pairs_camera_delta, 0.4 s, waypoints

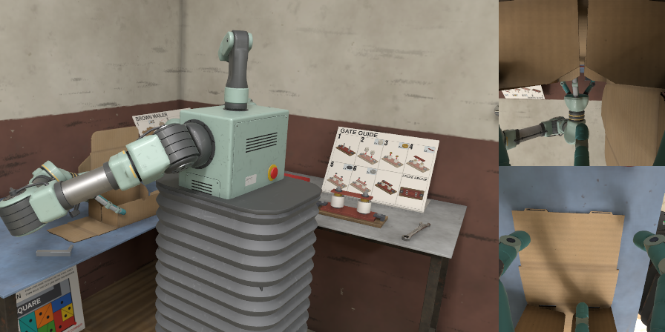R -279 99 1755, -4 96 29, 46 27 -84, 130, tips 0 -73 146, 63 36 147, -64 37 146. L -453 87 1517, 49 23 84, -85 31 42, 142, tips 0 94 138, 80 -46 140, -45 -26 152. Base. Camera 590, 6 -97 -25

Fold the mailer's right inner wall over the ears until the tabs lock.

R: position x=+17 y=-15 z=+25 rotation rx=+4.7 ry=+1.7 rz=-3.3 grip=-1 thumb thumb_x=+0 thumb_y=+0 thumb_z=+0 index index_x=+0 index_y=+0 index_z=+0 middle middle_x=+0 middle_y=+0 middle_z=+0 | L: position x=+0 y=+0 z=+0 rotation rx=+0.2 ry=+0.4 rz=+0.1 grip=-14 thumb thumb_x=-4 thumb_y=-19 thumb_z=+8 index index_x=-17 index_y=+24 index_z=+9 middle middle_x=-1 middle_y=+0 middle_z=+0 | base forward=+0 left=+0 turn_left=+0.0
